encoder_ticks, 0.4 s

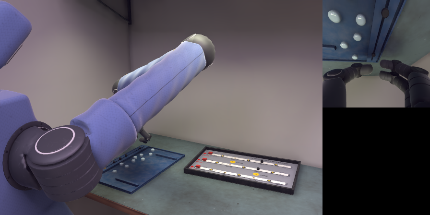R joints 112 15 -118 102 -54 -20 86, 894 75 64, 59 13 -79, -3 99 13, 15, tips 0 -20 158, 15 18 160, -15 18 160. Torso joints 540. Base. Camera -411 -719 635, 86 44 -26, 44 -90 -3
3322,2216,703,3209,1438,1820,3025,15,0,-20,158,15,18,160,-15,18,160,540,0,0,2048

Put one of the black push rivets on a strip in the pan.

3325,2240,701,3162,1496,1980,2809,15,0,-19,158,15,19,160,-15,18,160,539,0,0,2048
